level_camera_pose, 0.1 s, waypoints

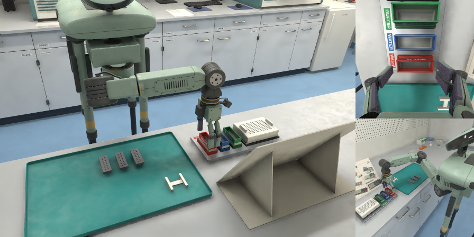R 124 633 868, 0 100 0, 39 0 -92, 98. Base. Camera 1600, 1 54 84, 100 -3 0
R531658467500600500539500408098 B500500500

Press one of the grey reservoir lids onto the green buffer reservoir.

R516654463500600500539500408098
